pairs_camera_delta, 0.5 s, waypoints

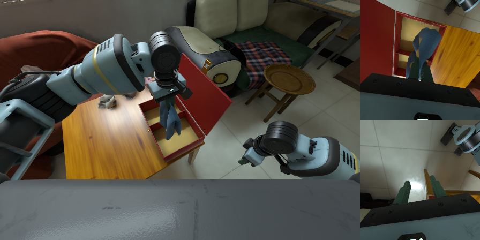R 279 159 514, -1 53 85, -70 60 -38, 50. L -39 -53 469, 0 52 85, -87 42 -26, 7. Base. Head 0 58. Camera 1217, 0 -53 -85

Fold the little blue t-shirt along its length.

R: position x=+0 y=+0 z=+0 | L: position x=+0 y=+0 z=+0 grip=+1 | base forward=+0 left=+0 turn_left=+0.0
